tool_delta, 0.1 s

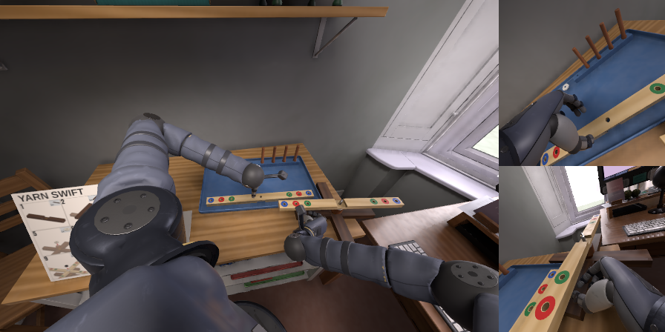R 239 603 354, -1 60 80, 100 -1 3, 1, tips 19 34 124, 17 56 124, 6 44 73, -10 41 65, -21 39 58. L 14 556 440, 0 100 0, 9 0 -100, 45, tips 15 -17 125, 23 -76 125, 6 -77 125, -10 -41 66, -21 -40 59. Base. Head 46 44. Camera 637, 0 69 72, 100 0 0

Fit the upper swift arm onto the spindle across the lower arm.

R490499506501498501505t497498501i498505502m500500500r500500500l501500500 L501498501500500500499t500500500i500500500m500499500r500500500l500500499
